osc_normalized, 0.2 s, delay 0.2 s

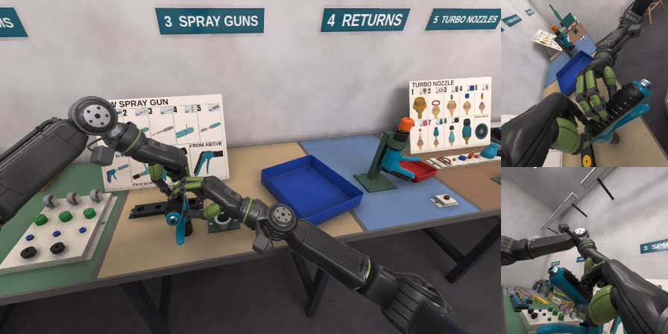R 478 69 936, 17 93 -33, 42 23 88, 25, tips 14 26 124, 24 66 125, 6 66 125, -10 43 56, -22 42 51. L 530 80 934, 1 1 -100, -16 99 1, 5, tips 15 -33 125, 15 -62 126, 6 -44 74, -10 -40 66, -21 -39 59. Base. Head -11 35. Camera 109 -17 1284, 80 -16 -58, -20 -98 0

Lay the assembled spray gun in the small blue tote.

[-0.002, -0.001, 0.001, 0.000, 0.000, 0.000, 0.79, 0.000, 0.000, 0.000, 0.000, 0.000, 0.000, 0.000, 0.000, 0.000, 0.000, 0.000, 0.000, 0.000, 0.000, 0.000, -0.013, 0.108, 0.208, 0.000, 0.000, 0.000, 0.84, 0.000, 0.000, 0.000, 0.000, 0.000, 0.000, 0.000, 0.000, 0.000, 0.000, 0.000, 0.000, 0.000, 0.000, 0.000, 0.000, 0.000, 0.000, 0.000, 0.000]
